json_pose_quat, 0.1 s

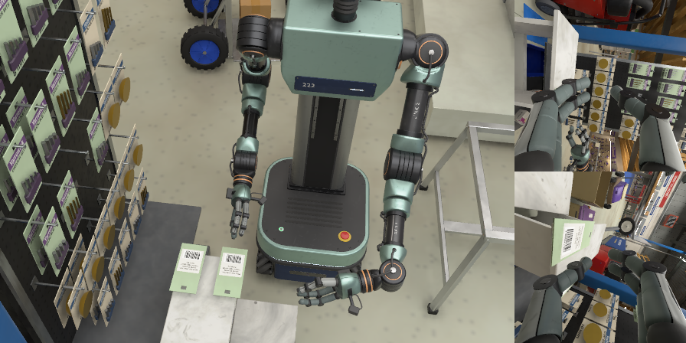R 415 -244 277, 96 1 -28, 26 33 91, 22, tips 0 -20 146, 12 19 147, -12 19 147. L 649 -30 370, 28 -95 -14, 10 -12 99, 28, tips 0 23 145, 12 -22 147, -12 -22 147. Camera 1422 -76 1741, -65 -7 -76, -13 99 2
{"right": {"position": [0.415, -0.244, 0.277], "rotation": [0.484, 0.461, 0.655, 0.352], "gripper": 0.022, "thumb": [0.000, -0.020, 0.146], "index": [0.012, 0.019, 0.147], "middle": [-0.012, 0.019, 0.147]}, "left": {"position": [0.649, -0.030, 0.370], "rotation": [0.652, 0.744, 0.130, 0.071], "gripper": 0.028, "thumb": [0.000, 0.023, 0.145], "index": [0.012, -0.022, 0.147], "middle": [-0.012, -0.022, 0.147]}}

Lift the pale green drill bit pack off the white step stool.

{"right": {"position": [0.401, -0.244, 0.272], "rotation": [0.494, 0.483, 0.600, 0.404], "gripper": 0.023, "middle": [-0.012, 0.020, 0.147]}, "left": {"thumb": [0.000, 0.023, 0.146], "index": [0.012, -0.021, 0.147]}}
